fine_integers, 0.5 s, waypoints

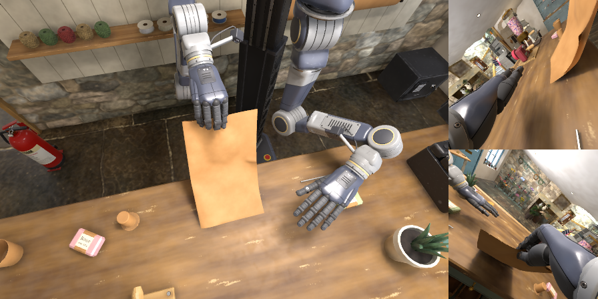R 390 120 1151, 25 24 -94, 59 73 35, 0, tips 15 41 125, 24 51 126, 4 50 125, -12 47 122, -28 49 109. L 379 420 979, 35 -11 -93, -89 27 -37, 29, tips 55 -104 74, 27 -144 96, 4 -153 102, -17 -145 98, -39 -120 88. Camera 660 306 1608, -41 -26 -87, -53 85 0
39023,12000,115062,9991,27720,4790,0,1532,4144,12516,2389,5105,12597,441,5023,12457,-1234,4684,12181,-2793,4857,10940,37872,42016,97866,-17176,23212,-4480,2949,5547,-10397,7436,2658,-14355,9644,403,-15338,10184,-1749,-14478,9765,-3911,-12045,8842

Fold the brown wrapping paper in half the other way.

43310,16456,122062,10642,29339,365,0,1729,6128,11754,2013,3784,12050,461,4661,12272,-1233,4676,12179,-2786,4855,10941,37803,41943,97856,-17013,23212,-4606,2906,5524,-10390,7433,2642,-14362,9738,482,-15269,10224,-1751,-14467,9778,-4035,-12252,8540
